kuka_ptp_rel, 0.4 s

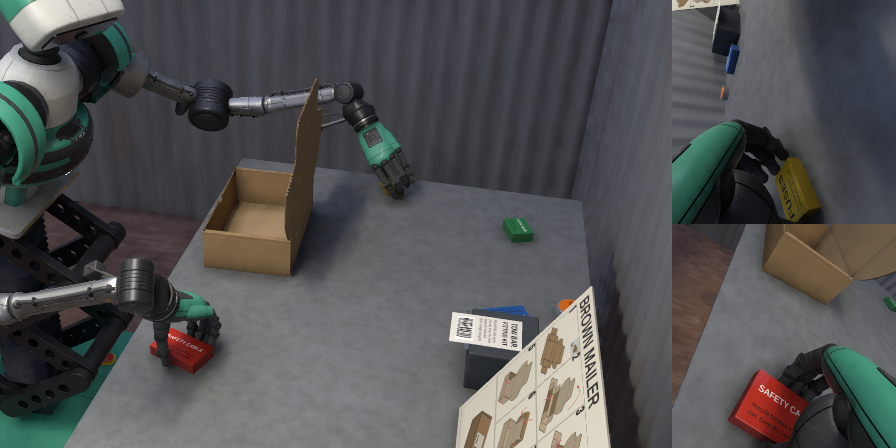R joints 28 58 4 96 93 -93 -61, 483 -371 797, -1 2 -100, 33 94 1, 55, tips 15 10 124, 21 80 126, 4 80 125, -13 79 122, -28 73 109. L joints 66 26 -21 63 57 -67 -75, 749 262 797, 47 19 -86, -37 93 0, 59, tips 15 -8 125, 20 -87 125, 4 -76 126, -13 -74 122, -28 -90 109. Torso joints 140. Base. Camera 899 -1416 1727, -14 84 -53, 98 19 4

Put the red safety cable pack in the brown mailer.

R: GRIP(38.9)
R: SET_thumb({thumb_x 0.1, thumb_y 7.3, thumb_z 0.0})
R: SET_index({index_x 0.1, index_y -3.0, index_z 0.1})
R: SET_middle({middle_x -0.1, middle_y -2.9, middle_z 0.1})
R: SET_ring({ring_x -0.1, ring_y -1.6, ring_z 0.0})
R: SET_little({little_x -0.2, little_y 5.1, little_z 0.0})
L: GRIP(56.7)
L: SET_index({index_x 0.1, index_y 1.3, index_z -0.1})
L: SET_middle({middle_x -0.1, middle_y -1.2, middle_z 0.3})
L: SET_ring({ring_x 0.0, ring_y 7.2, ring_z 0.0})
